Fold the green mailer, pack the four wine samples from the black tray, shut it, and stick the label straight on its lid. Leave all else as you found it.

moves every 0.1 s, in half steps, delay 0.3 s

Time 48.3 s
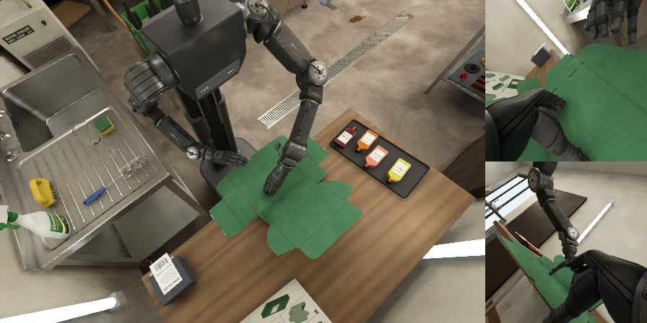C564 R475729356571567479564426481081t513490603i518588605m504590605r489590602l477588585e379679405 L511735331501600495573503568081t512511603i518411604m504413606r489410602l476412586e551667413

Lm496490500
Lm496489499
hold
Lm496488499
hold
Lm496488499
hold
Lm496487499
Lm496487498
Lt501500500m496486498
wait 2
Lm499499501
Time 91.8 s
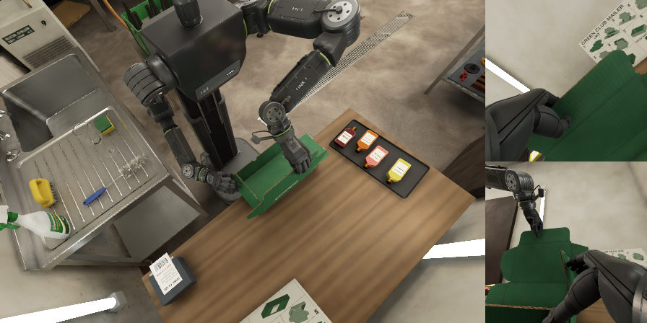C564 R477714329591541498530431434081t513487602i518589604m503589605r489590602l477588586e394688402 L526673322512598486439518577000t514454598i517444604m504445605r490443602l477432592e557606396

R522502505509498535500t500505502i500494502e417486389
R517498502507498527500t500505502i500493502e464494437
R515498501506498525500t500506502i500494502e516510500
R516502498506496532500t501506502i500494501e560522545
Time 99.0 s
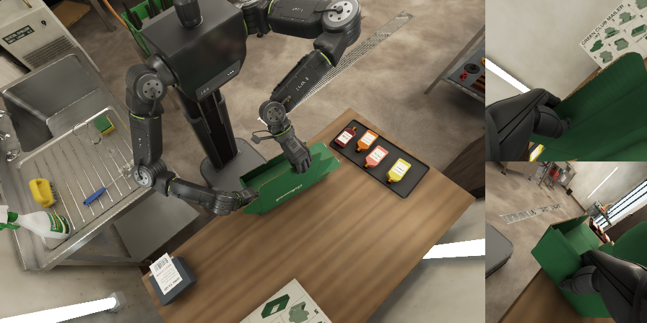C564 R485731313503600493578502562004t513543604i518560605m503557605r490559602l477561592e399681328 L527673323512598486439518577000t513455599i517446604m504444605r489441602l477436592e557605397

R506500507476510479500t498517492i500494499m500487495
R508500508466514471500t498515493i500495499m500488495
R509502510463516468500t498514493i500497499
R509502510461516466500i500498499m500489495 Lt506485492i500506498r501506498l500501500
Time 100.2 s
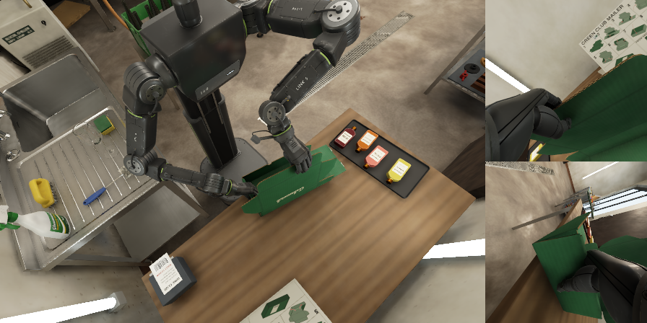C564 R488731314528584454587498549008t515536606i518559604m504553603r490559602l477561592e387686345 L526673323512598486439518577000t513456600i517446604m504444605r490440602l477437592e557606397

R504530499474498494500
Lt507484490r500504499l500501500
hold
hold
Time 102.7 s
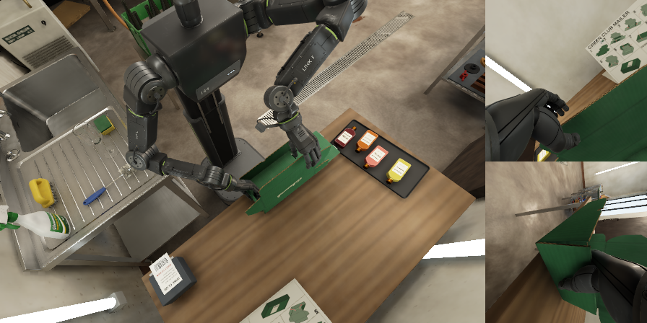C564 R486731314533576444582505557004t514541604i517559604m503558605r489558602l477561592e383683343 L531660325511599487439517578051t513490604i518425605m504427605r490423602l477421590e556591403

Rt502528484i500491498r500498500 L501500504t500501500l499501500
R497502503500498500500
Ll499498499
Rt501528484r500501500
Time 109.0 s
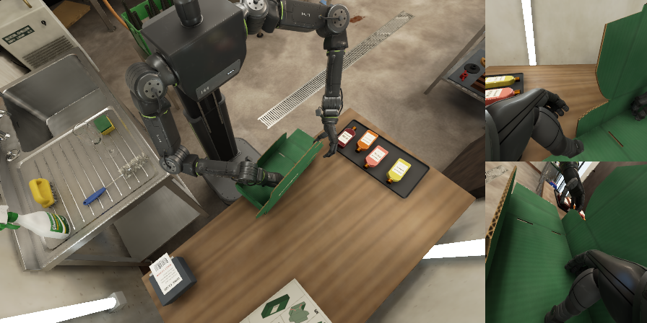C564 R512735331502600496600498509075t512495604i518581605m503584605r489583602l479581589e416693345 L562724364445571456437500578053t513493604i518428605m503428605r490427602l477428593e568646459

Rt501518502i500492501m500494501 L436498489500490500500
Rt502519501 L430498509500484498500
Rt502520501 L423498521500478498500
L416498520500476498500
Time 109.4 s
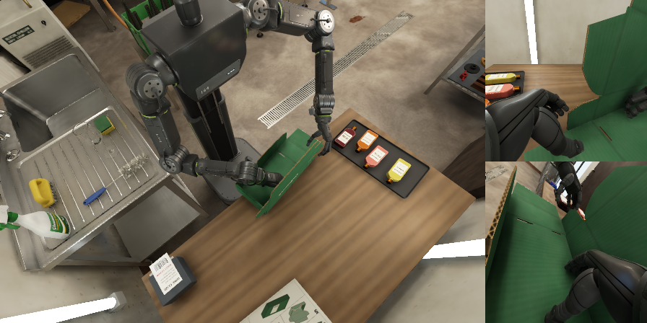C564 R512735331502600496600498509075t511495605i518581606m503584605r489583602l479581589e416693345 L555724364446571454435500576053t513493604i518428605m503428605r490427602l477428593e558661468

Rt501517501 L412500503500476500500i500502500
Rt501513501i500495500m500496500 L413500480500476500500
Rt501509501i500497500m501497500 L422500457500478500500i500503500
Rt501506501i500499500m501499500 L432500441500480500500i500503500
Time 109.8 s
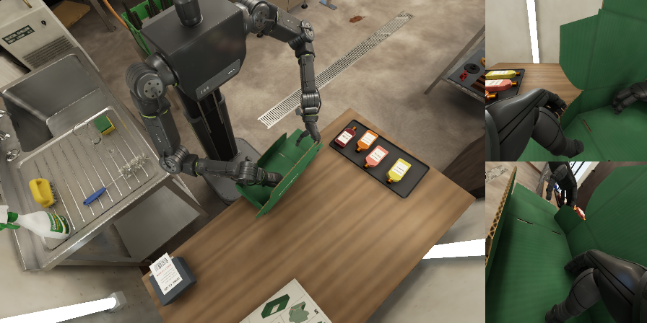C564 R512735331502600496600499509070t512498605i518579606m503583605r489583602l478581589e416693345 L543724367452571449427500569054t513493604i518426605m503428605r490427602l477428593e540674477

Rt501503501i500501500 L448500439500484500500i500503500
Rt501502500 L467500448
Rt501501500m500501500 L504494493495498497500i501502500
Rt501500500i500502500 L544488545490506494500
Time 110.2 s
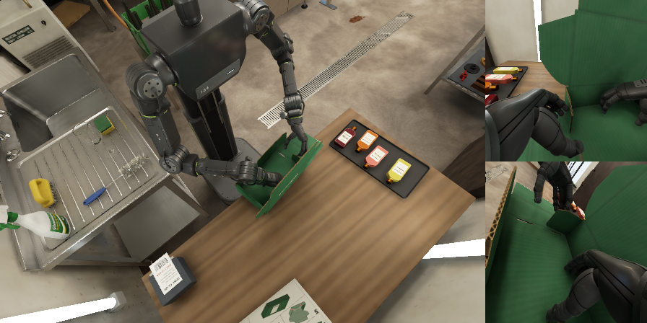C564 R512735331501600496600499509068t511499605i518579606m503581605r489583602l478581589e416693345 L530724360459571443419500559052t513493604i517428605m503428605r490427602l477428593e522687473

L570490592488512493500
Rt501499500 L576496617485516491500i500499501
L561506629485516491500i500498500
L536516629488516493500
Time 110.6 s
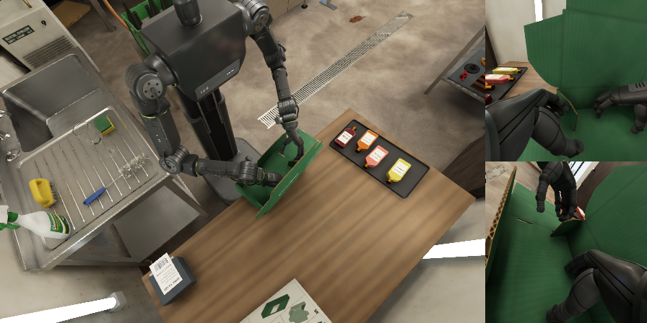C564 R512735331501600496600499509069t512499605i518579606m503582605r489583602l479582589e416693345 L532723362460570441419503559051t513493604i518430605m503428605r490427602l477428592e524684477

Ri500503499 L493516596490512494500
Rt501499500 L452512549
L449506494498506499500
L473504455500506500500
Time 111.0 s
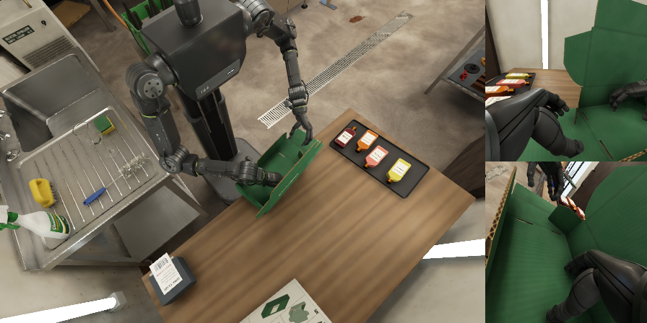C564 R512735331502600496600499509069t511499605i517579606m503582605r489583602l478581589e416693345 L541724381458568440424511565052t513493604i518429605m503428605r490427602l477428592e532668492

L505500429500508500500
L525500416502512500500
L523500410502514500500
L512500404502514500500
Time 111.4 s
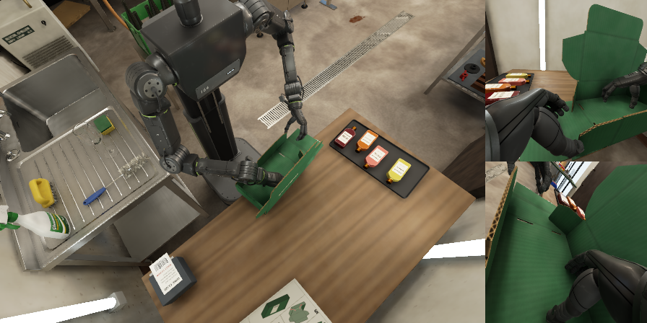C564 R512735331501600496600499509071t511499605i518582605m503582605r489583602l478581589e416693345 L535725382457567440427513567053t513493604i518428605m503428605r490427602l477428592e530671491

L491500405500514500500
L473500408500514500500
L453500417500514500500t501498501i499492501
L439502428502514500500i499490501
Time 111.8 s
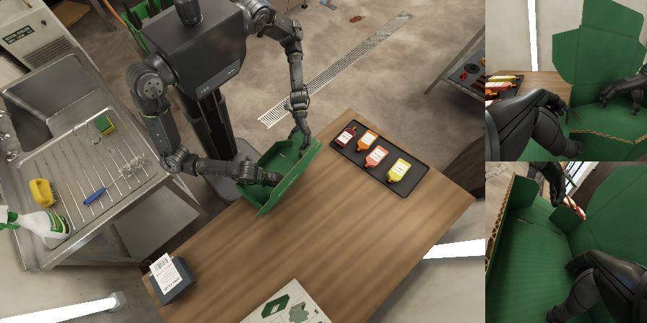C564 R512735331501600496600499508072t509497604i517582605m502583605r489583602l477583589e416693345 L537725367452567444433513573050t512494604i518435605m503428605r490427602l477428592e540674479

L442500448502512500500i499487500
L459502469t503499500i500486500l499497499
L498496511504508483500t503504500i500484499m500496500r500496500l500495498
L537492557506512459500t503506499i500487498
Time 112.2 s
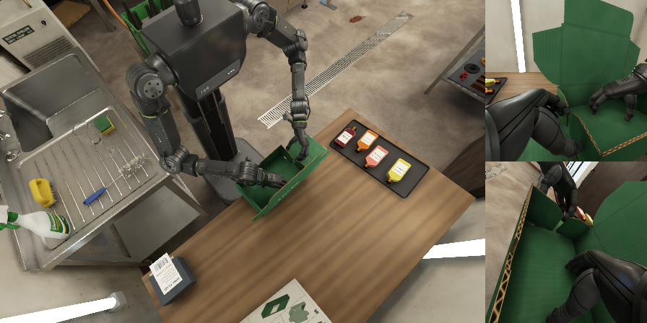C564 R512735331502600496600499508075t509495604i517582605m502583604r489583602l476583589e416693345 L529725356448568448438513578049t511492605i517432606m503428605r490427602l477427592e541678469

L559490597509516436500t503507499
L560492619512520425500t502506499i500498499l499496499
L541498634513522421500t499502500i500503501
L518506640513522421500t498500500i500507501
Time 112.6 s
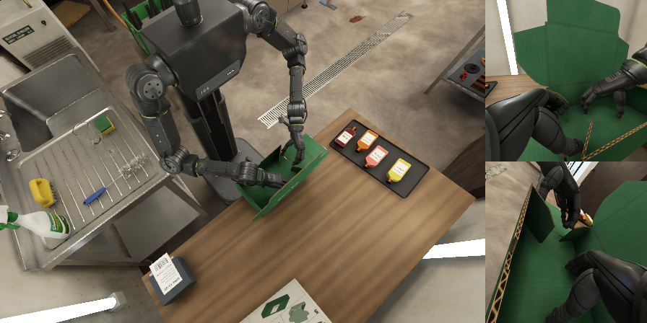C564 R512735331502600496600499508075t510495604i518582605m502583604r489583602l476583589e416693345 L532724362457577452446520581063t514496604i517416604m503425605r490424602l478426592e543675473

L499522630512520423500t498499500i500507501
L490536610511520427500
L492536576509514446500
L494526543506508468500
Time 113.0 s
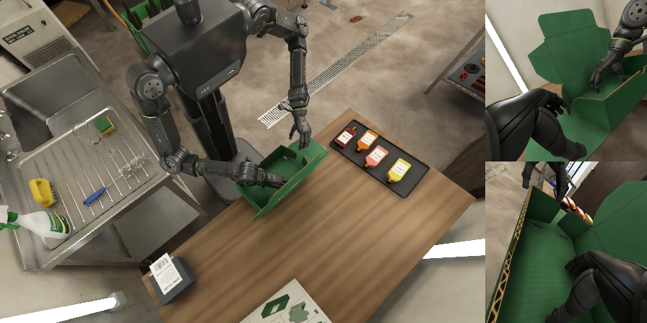C564 R512735331502600496600498508075t510495604i517582605m502583604r489583602l476583589e416693345 L539725380484590459464533587063t513498604i517421605m503424605r490424602l477422591e538666490

hold
hold
hold
hold
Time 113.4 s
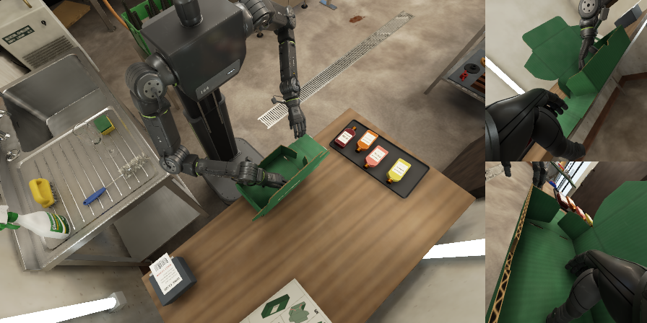C564 R512735331502600496600499508075t509495604i517582605m502583604r489583602l476583589e416693345 L538730392507593463480537591061t513498604i517424605m503424605r490424602l477422591e529666496

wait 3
L499500496
hold
L499502496
hold
L499500496
hold
hold
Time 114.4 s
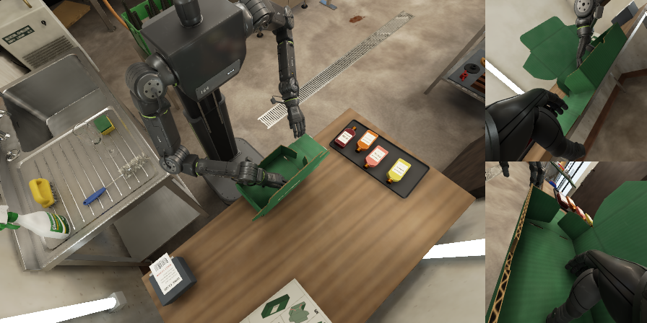C564 R512735331502600496600499508075t509495604i517582605m502583604r489583602l476583589e416693345 L538730393508593464481537591061t513498604i517424605m503424605r490424602l477422591e529666496

R494512501502498500500t503502501m501500501 L517478477514506505500
R494500501504494499500t503499501i500502500m501502501r500502500l500502499 L541464459529510507500
R496464501511482495500t503496500i500505500m501505501r500505500l500504498 L575472436542512510500e667438401
R501426504516468490500t504493499m501506501l500505497 L599496424546512511500e644456380
R516400523519458487500i500504499r500505500 L611516415545512514500e610480368
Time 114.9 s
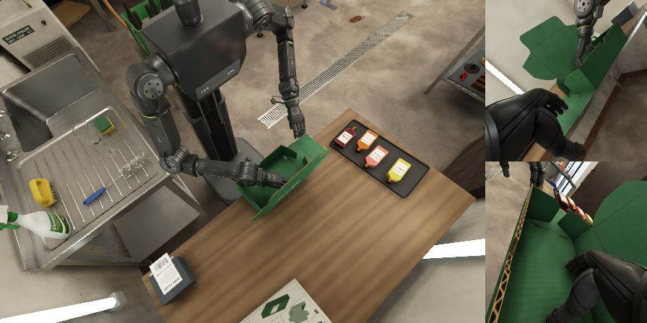C564 R512735331502600496600499509075t509496604i517583605m502584605r489583602l476583588e416693345 L540728390505594468482533593061t513498604i517424605m503424605r490424602l477422591e537663493

R531398550521452485500 L607524414540514513500e581498367
R548412577523452486500 L580532431529512509500e549510391
R563430596523450486500e574486482 L549540455
R576454601523450486500e587484487 L521540478507504502500
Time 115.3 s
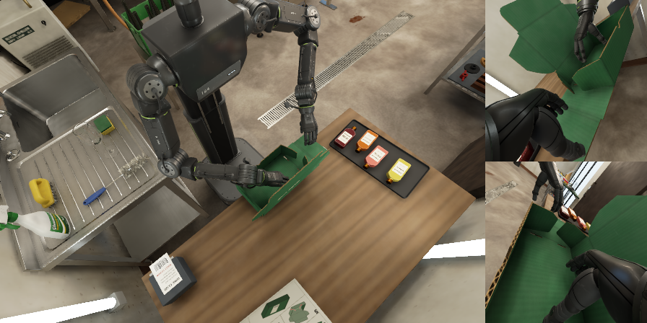C564 R514724334507600506596492527081t513490603i517587605m503590606r489590602l477586587e417690339 L555730378498600491487508599061t513498604i517424605m503424605r490424602l477422591e556659474

R584476601523452486500e598476486 L508534490
R581494587521456487500e595470483 L501522498
R573504571518464489500e584466481
R552508543e558474486 Lt500498500m499497501
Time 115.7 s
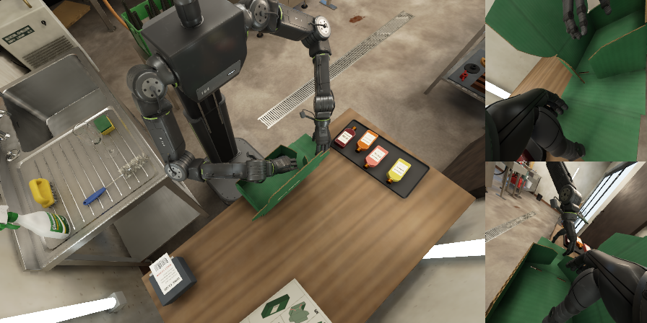C564 R523715347510598518587482546081t513489603i517587605m503590606r489590602l477586587e429688336 L561735372495600498491501600061t513498604i517424605m504426604r490424602l477422591e559661464

R530506523505488495500e533484492 Lt500498501m499496502
Lt500497501
R505500503501498498500 Lm499495502
Lt499496501m499494503
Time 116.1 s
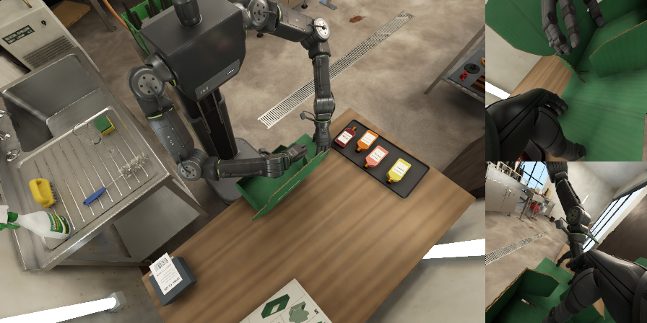C564 R534716358511595529576473560081t513489603i517587605m503590606r489590602l477586587e440683334 L562735372496600499491501600061t513499604i517424605m504427604r490424602l477422591e559661464

Lt499495501m499493503
Lm499492502
Lt499494500m499491502
hold
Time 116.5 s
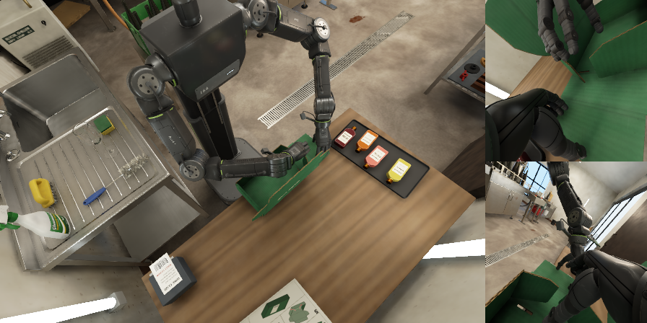C564 R535716359512595529575472560081t513489603i517587605m503590606r489590602l477586587e441683334 L562735372496600499491501600061t513499605i517424605m504428604r490424602l477422591e559661463

R501502498 Lt499494500m498491502
R503502495 Lm498490502
hold
Lt499494500m498489502
hold
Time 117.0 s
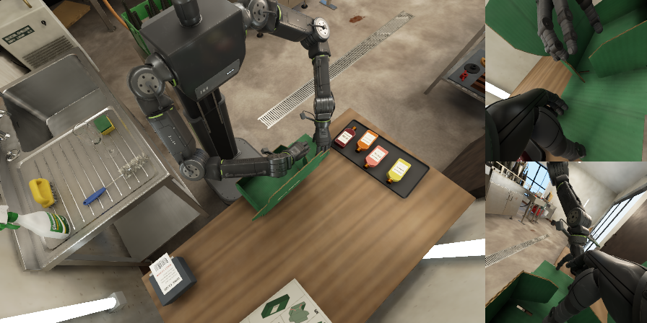C564 R535716359512595529575472560081t513489603i517587605m503590606r489590602l477586587e441683334 L561735372496600498491501600061t513498604i517424605m504426604r490424602l477422591e559661464

Lt499493500
Lm498488502
Lt499493501
R502524500
R502564500 Lm498488502
R494588491
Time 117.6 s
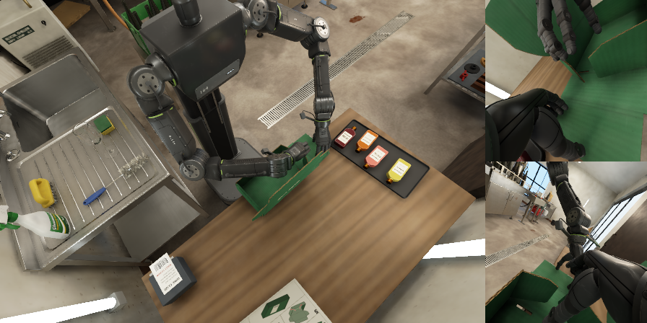C564 R535716358512595529575472560081t513489603i517587605m503590606r489590602l477586587e441683334 L561735372496600498491502600060t513498604i517424605m503425605r490424602l477422591e559661464

R480586478 Lm498487502
R462564462
R446538447 Lt500494500
R441524443 Lm498487502
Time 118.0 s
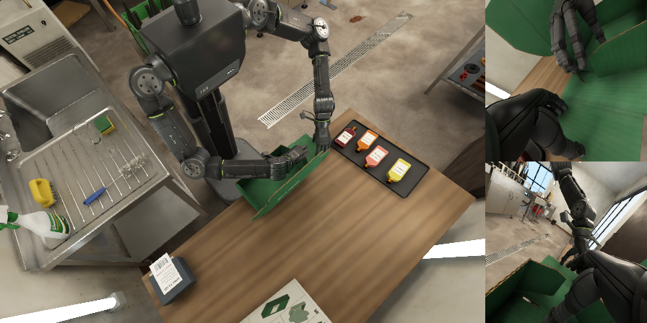C564 R534726358512595530575472560081t513489603i517587605m503590606r489590602l477586587e441685336 L561735372496600498491502600060t512497605i517424605m503425605r490424602l477422591e559661464

R445526445i501503499
R463530458 Lt499498500
R479534472i501503499l495498502
R494528485i500503499l495498502 Lt499499500m500490501
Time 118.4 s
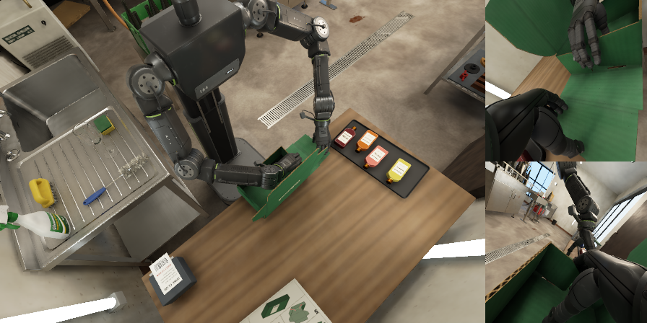C564 R524730350514595529574471561081t513489603i518588605m503590606r490591602l480590584e433686334 L561735373496600497491502600058t513494605i517424605m502422606r490424602l477422591e559661464

R498522492l496499501
Rl496499501 Lt499500500
R499520494t499497499 Lm500491500
Rt498497499i500499501 Lt498501500
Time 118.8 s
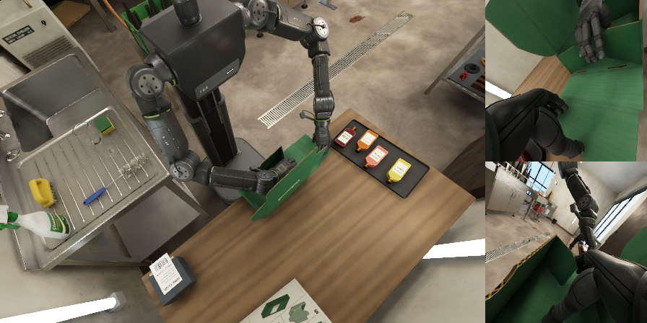C564 R523732348512595528575473561081t514492604i518591603m503590606r489590602l476588586e431685333 L561735373496600497491503600058t513494604i517424605m503422606r490424602l477422591e559661464

Rt498496499 Lt498502500m501492500
Rt498495498l499499500 Lt498502501m501492501
R501520496504500501500i500499501 Lt498503501
Rt497494498 Lm501492501
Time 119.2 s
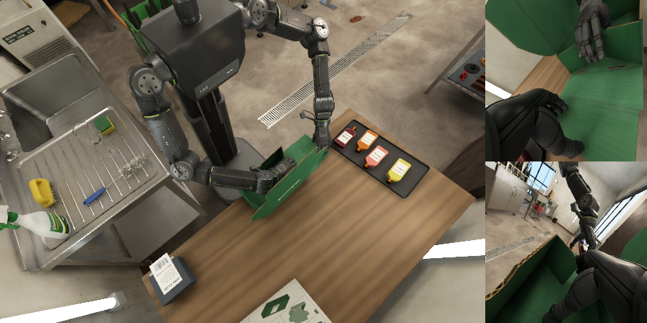C564 R523732348512595527575473561081t514493604i518590604m503590606r489590602l475588586e431685333 L561735373496600498491502600059t513494604i517424605m503423605r490424602l477422591e559661464

Rt497493498l499501499 Lt498503500m501493501
Rt496493497i500499500l500501499 Li500501500m500495500
Rl500502499 Lt499495500i500505500m500501500
Rt495492497 L498506509494502501500
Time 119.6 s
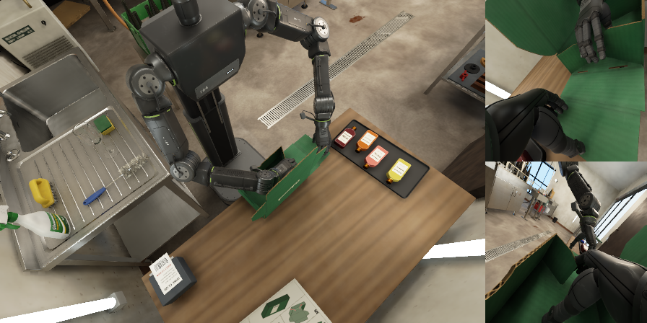C564 R523732348511596527575474560081t515492604i518588605m503590606r489590602l475585588e432685333 L562735372496600498490501600059t513495605i517424605m503422605r490424602l477422591e559661463

Ri500503499l500503498 L497474523480504501500t499499500i500500501m500500501r500498500l500499500
Rt495491496i500505498l500503498 L497450546458506498500t499505499i500494500m500499500r500497500l500497499
Rt493491496i500505498l500503498 L496440567437510495500t499509499i500493500m500498500r500497500
Ri500504498 L493448580422512492500r500498500
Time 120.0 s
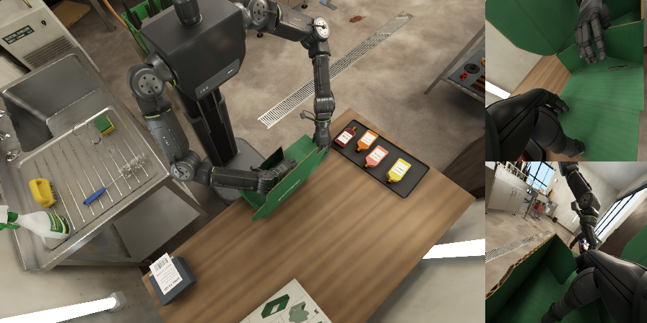C564 R523732348510596527576474560081t516491604i518586605m503590606r489590602l477586587e432685333 L562734374496600494491505599056t513493605i517427606m503422606r490423602l477422591e559660465

Rt491492496i500504498l499503498 L491470580414514492500m500499500
Rt490492496i501505498l499503498 L490500566412514493500
L483536539420514493500
Rt490492496 L469554510437512495500
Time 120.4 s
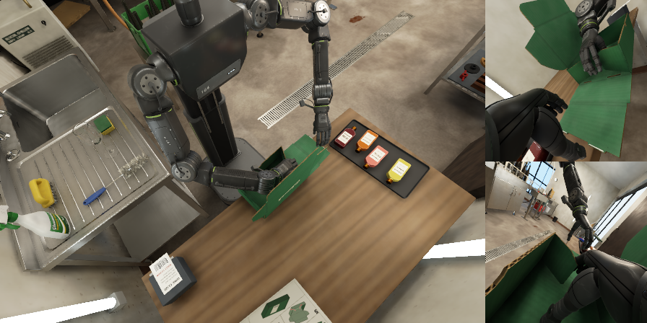C564 R523732348510596527576475560081t515490604i517587605m503590606r489590602l477588586e432685333 L562727383498592462497538592067t512500604i517421605m503421605r490420602l477419590e559649479

Rl499502498 L456546480460508497500
L451518467
Rt489492496 L461478468
R493518496t489491495 L473446476
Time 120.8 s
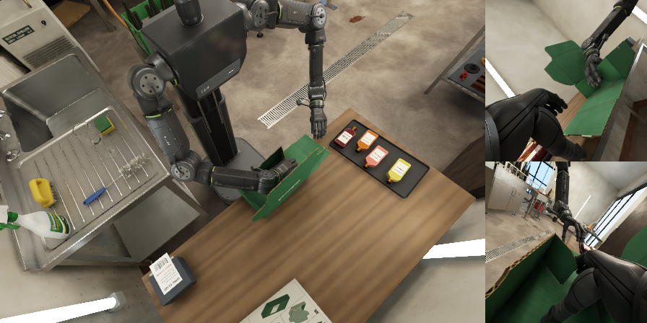C564 R523732348510596527576475560081t515490604i518589604m503590606r489590602l477589585e431685333 L559732386497572431504569572068t512501604i517421605m503420605r490420602l477419590e556658476

Rt488491495l498502498 L484426483
L483414481
Rl498502498 L476406477
Ri500502499l499502498 L463396466t501500501
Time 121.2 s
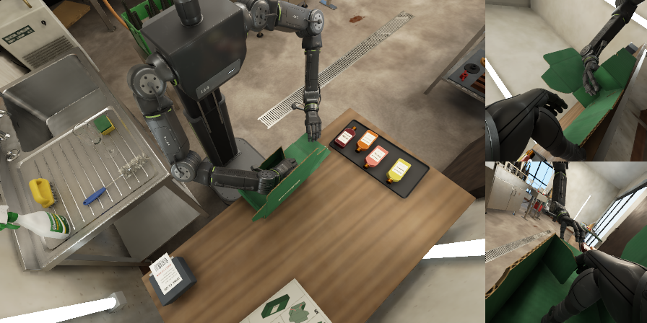C564 R523732348510596527576475560081t514489603i518590604m503590606r489590602l477588585e431685333 L554726383497570429504572570068t512501604i517421605m503420605r490420602l477419590e555657478

Rl499502498 L449390451
Rt490495496l499502498 L433390436t502499501
Rl499502498 L417400422t502497501e493518498
Rt491497497l500502498 L407418416t502497500
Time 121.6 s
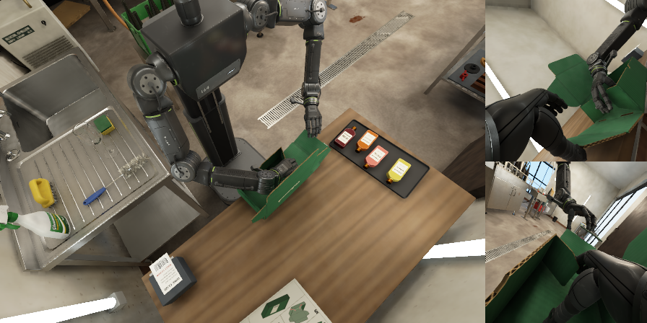C564 R523732348510596527576475560081t512487602i518589604m503590606r489590602l476588586e431685333 L550711378497570429504571570070t512503604i517421605m503420605r490420602l477419590e557650482

Rl500502498 L402436413498502500500
Rt494502500 L404456421t502498500
Rt495504501i500503498l499502498 L414474428498504500500
Rt496506502l499503498 L448490457
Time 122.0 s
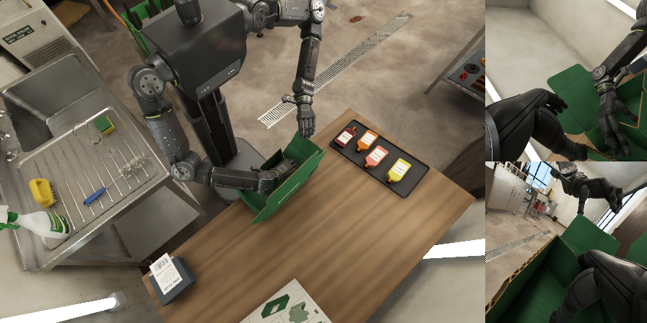C564 R523733347510596527576475560081t508482599i518589604m503590606r489590602l477588586e431686333 L535696365497570429503571570068t512501605i517421605m503420605r490420602l477419590e555655481

Rt497507502m501501499l499503497 L505502505t502498500
R501504504503504497500t502511504i500501499m500497499r500495500l499500500 L558516550500500500500e489468554
R507480513500514500500t504511504l500499501 L587534578502498500500e497442565
R513452519499526502500i500501500m500495500r500495500 L593548586503500497500
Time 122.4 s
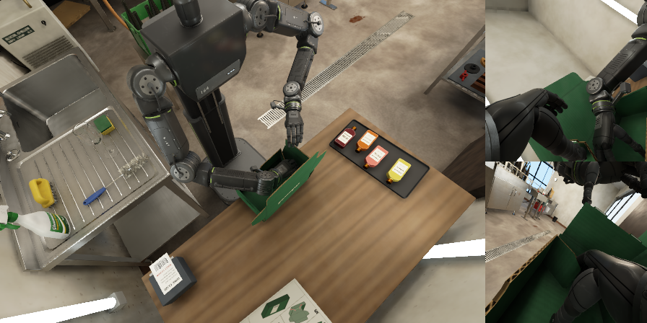C564 R523733347510596527576475560081t508483600i518588605m503588606r489590602l477589585e431685333 L528694359496569428504572569068t512501605i517421605m503420605r490420602l477419590e555661474

R511422518497538503500t503510503i500501500m500499500r500496500l500499500 L589556585506506492500
R499410504493546506500t502518503i500493502m500496501r500498500 L580550583510516481500t500501500
R481428482492550508500t502529501i500485503m500493500l499500500 L571532579516530465500t499501500
R465460457490552509500t500498500i500501500m500499500l500502499 L568516576524540449500
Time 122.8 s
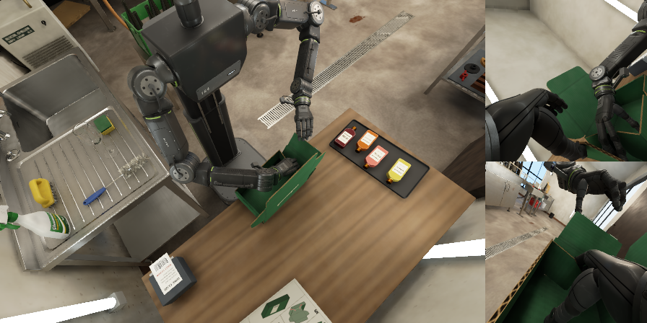C564 R525726349511597524584478550078t512495604i518587605m503584605r489583602l477586586e429686333 L544701372497570429506571570067t514500605i517421605m503420605r490420602l477419590e556651483

R454500437490552511500i500502498l500498501 L570510567530546437500
R448528424490552511500i500504498m500503500l501495503 L572516560533550432500
R447546416488552511500t500494498i500502499l500496502 L574528552534550430500
R447554416488552511500 L568546541531546435500
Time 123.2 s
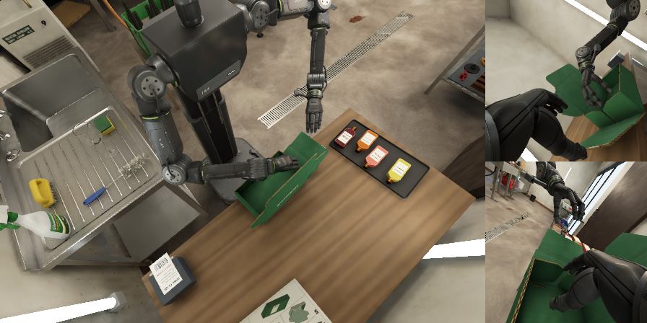C564 R521719344512598516594484529067t512502606i518583606m503581605r489583602l477587586e421686331 L553704382501577436533560573068t513501604i517421605m503420605r490420602l477419590e560638484

R447554418488552511500 L543570522525534451500
R451554428488552511500 L516580504517522469500
R464550445486552512500 L497562497
R477548464486552512500 L493536496
